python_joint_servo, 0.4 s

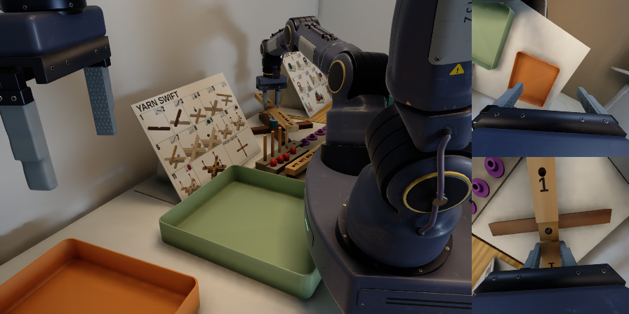R joints 68 62 -10 25 2 75 0, 273 -798 92, 0 1 -100, 95 32 0, 36. L joints 3 8 0 87 -20 84 -1, 419 323 405, 0 0 -100, 0 100 0, 110. Torso joints 594. Base. Camera 226 628 540, 12 -90 -42, -99 -12 -3
right.servo_j([1.180, 1.079, -0.166, 0.437, 0.039, 1.307, 0.006])
right.gripper.move(0.036)
left.servo_j([0.057, 0.140, 0.004, 1.516, -0.351, 1.474, -0.021])
left.gripper.move(0.110)
torso.move(0.594)
base.move(0.000, 0.000, 0.000)

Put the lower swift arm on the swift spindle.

right.servo_j([1.180, 1.087, -0.166, 0.433, 0.039, 1.306, 0.007])
right.gripper.move(0.000)
